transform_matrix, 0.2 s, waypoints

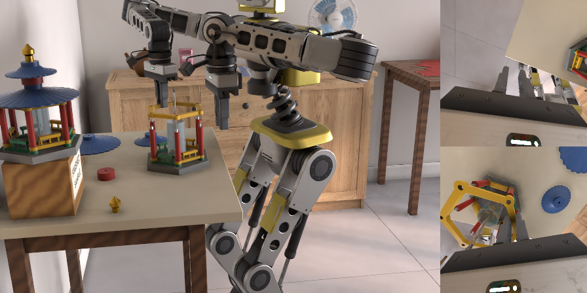R 322 -91 971, 0 0 -100, 20 -98 0, 11. L 320 310 1014, 0 0 -100, -17 -98 0, 22. Base. Camera 825 1357 1358, -41 -85 -33, -90 44 -2
right matrix: 0.981 0.196 0.002 0.322 0.196 -0.981 -0.002 -0.091 0.001 0.002 -1.000 0.971; gripper: 0.011
left matrix: 0.985 -0.175 0.000 0.320 -0.175 -0.985 0.003 0.310 -0.001 -0.003 -1.000 1.014; gripper: 0.022
base: 0.000 0.000 0.000

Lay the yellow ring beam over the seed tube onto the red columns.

right matrix: 0.983 0.184 0.003 0.322 0.184 -0.983 0.000 -0.093 0.003 0.000 -1.000 0.954; gripper: 0.000
left matrix: 0.984 -0.177 0.001 0.320 -0.177 -0.984 -0.001 0.310 0.001 0.001 -1.000 1.013
